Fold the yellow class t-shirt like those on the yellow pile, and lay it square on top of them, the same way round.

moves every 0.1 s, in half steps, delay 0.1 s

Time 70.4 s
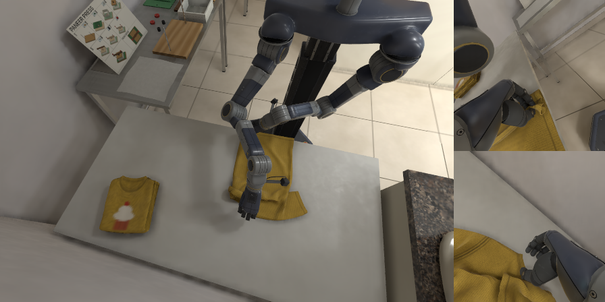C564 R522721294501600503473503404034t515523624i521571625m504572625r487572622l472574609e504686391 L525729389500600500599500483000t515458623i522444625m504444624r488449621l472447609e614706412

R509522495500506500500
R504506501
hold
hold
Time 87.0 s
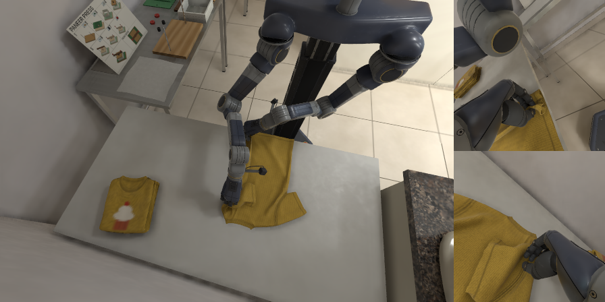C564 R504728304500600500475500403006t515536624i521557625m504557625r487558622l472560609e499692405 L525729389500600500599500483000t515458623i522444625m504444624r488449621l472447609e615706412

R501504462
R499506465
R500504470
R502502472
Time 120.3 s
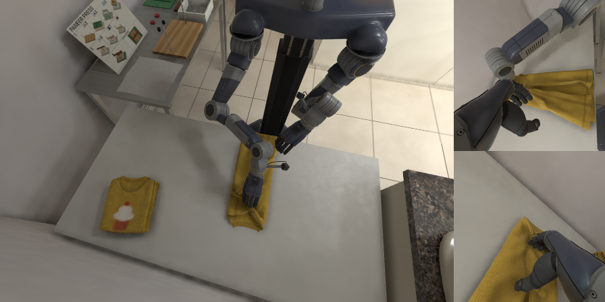C564 R527729311500600498475498403085t515497625i521597626m504597626r487597622l473596606e485692398 L558697358500600500588500547044t515482624i521424626m504424625r488423621l472421609e590707411

R525502493t501505501i500498501m500499500r500495500l500498501
R521502493t501510501i500495501m500497500
R517500494t501512501i500494501
R512500498m500497500
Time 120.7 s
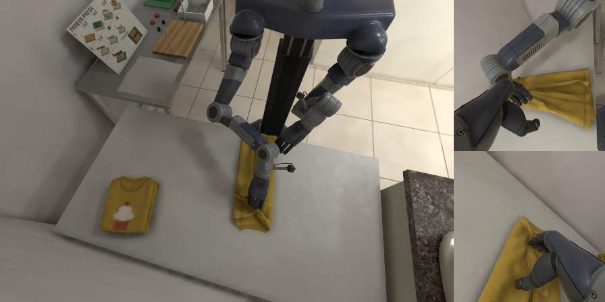C564 R532729309500600498475498403079t515502625i521595626m504596626r487593622l473593608e488690395 L558697358500600499588500547044t515482624i521424626m504424625r488423621l472421609e590707411

R506502499t500503500i500498500r500498500l500498501
Rt500498499i500500499
Rt500496499r500497500l500498501
Rm501498500l500498501
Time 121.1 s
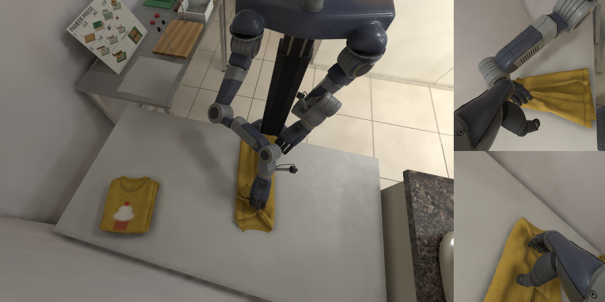C564 R533729308500600498475498403069t516508626i521591626m503594625r487591622l473592608e489690394 L558697358500600500588500547044t515482624i521424626m504424625r488423621l472421609e590707411

Ri500499500r500497500l500497501
hold
Rt500499500m500498500r500498500
hold
R502500502t500498499i500501499
R502492502
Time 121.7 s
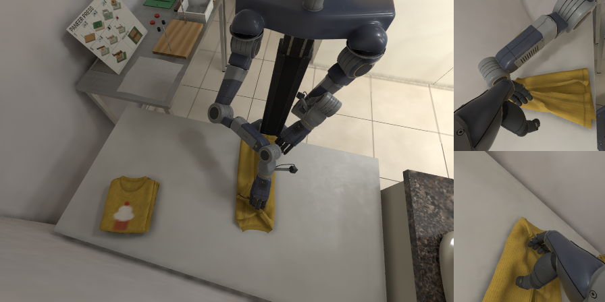C564 R534729308500600498475498403072t515504625i521590626m504592625r487587622l473589609e489690394 L558697358500600500588500547044t515482624i521424626m504424625r488423621l472421609e590707411

R502482502t500499500r500499500l500499500
R500470502500496500500t500501500i500498500m500497500r500497500l500498500e489486490
R498460502500492500500t500503500l500498500 L502500500t500496500i500503500m500503500r500502500l500502500
R488458500500490500500t500507500i500496500m500497500 L507502483500496500500t500495500m500501500r500504500l500504500
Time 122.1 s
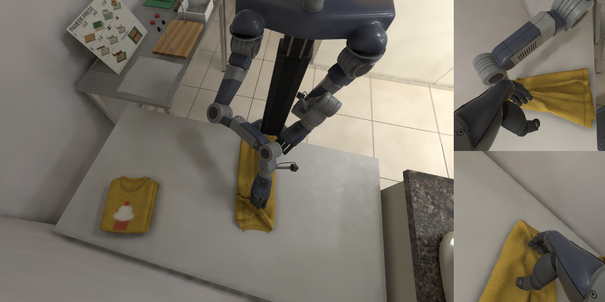C564 R534725308500600498477498403071t515504624i521590625m504590625r487585622l473587609e488689393 L558697358500600500588500547044t515482624i521424626m504424625r488423621l472421609e590707411

R476464499500486500500i500494500m500495500r500495500l500496500 L516504458500492500500t500497500m500502500r500501500l500501500
R468466497500482500500t500511500i500488500m500488500l500496500 L521506440500490500500t500497500i500502500r500502500l500502500
R462466497502480500500t500505500i500494500m500489500r500495500l500496500 L520508430500488500500t500501500i500501500m500502500
R458464496502478500500t500504500i500495500m500495500r500496500l500496500 L519510424500486500500t500501500
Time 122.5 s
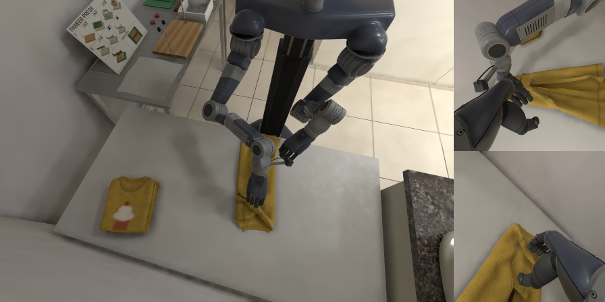C564 R528717307500600499489499401052t515513624i521580625m504581625r487580622l473583609e483686393 L561698347500600500585500552036t515478624i521427626m504426625r488426622l472424609e587706407

R456464494500476500500t500499500i500499500 L516510419500484500500t500501500
R454470494500476500500t500505500i500497500m500499500 L508510416498484500500e473478460
R451474491502476500500t499500500i501500500m501500500 L502510413498482500500e473476460
R451478489502476500500t500505500i500497500m500498500 L500512413498482500500e479476461
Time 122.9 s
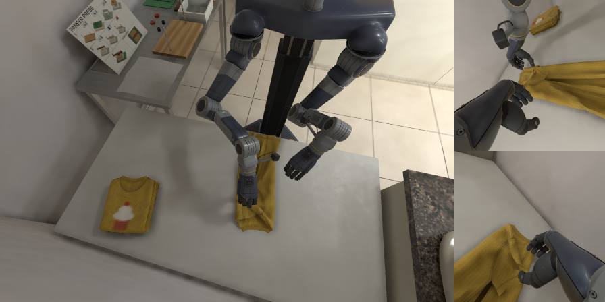C564 R518710306500600500507500400046t516516624i521578625m504578625r487577622l473579609e476683395 L564701329500600501578500562036t515479624i521428626m504427625r488427621l472425609e582702398

R451480489500476500500t500501500i500499500m500499500 L498512415498482500500e483476461
R453484489498476500500t500504500i500498500 L495512419498482500500e485476462
R457488488500478500500t500499500i500500501 L495510423498484500500e487476464
R462492486500482500500i500500501 L495510433498486500500
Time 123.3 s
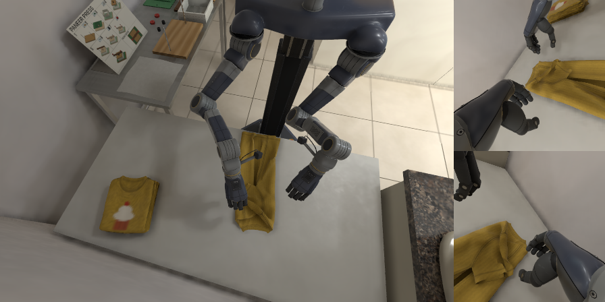C564 R507707303500600500526500403042t515519624i521576625m504577625r487577622l473579609e471679396 L563704309500600501569499572036t515479624i521428626m504427625r488427621l472425609e578696389

R465494487500484500500i500501500 L496508441498486502500
R479496493500490500500i500500499 L497506463
hold
L502498502
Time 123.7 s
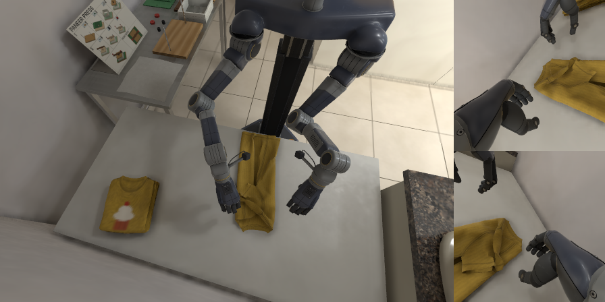C564 R500706300500600500535500406044t515517624i521576625m504577625r487577622l473579609e469676396 L562706298500600501564500577036t515479624i521428626m504427625r488427621l472425609e576692383

hold
L500498502
R496500501 L482500497
R488500500500502500500 L463502491500502500500
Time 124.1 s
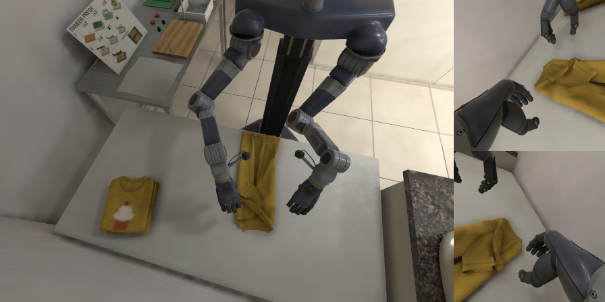C564 R500706300500600500535500406044t515517624i521576625m504577625r487577622l473579609e469676396 L561706298499600500564500577036t515479624i521428626m504427625r488427621l472425609e576692383

R482498501500504500500 L449506489500504500500
R480498501500504500500 L443510488500506500500
R478498501500506500500e492492503 L441516486498506500500
R478498501500506500500 L443520486498506500500
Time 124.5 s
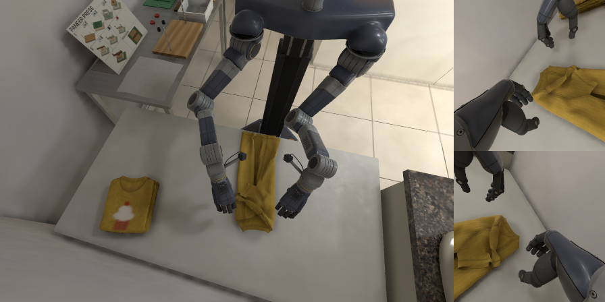C564 R496706300500600500532500405044t515517624i521576625m504577625r487577622l473579609e468676396 L550707295500600500567500575036t515479624i521428626m504427625r488427621l472425609e574690382

R476498501500506500500 L447526488500506500500
R478498499 L453528489500506502500
R482498499500504502500 L461532492
R486498500500504502500 L467536493498502502500
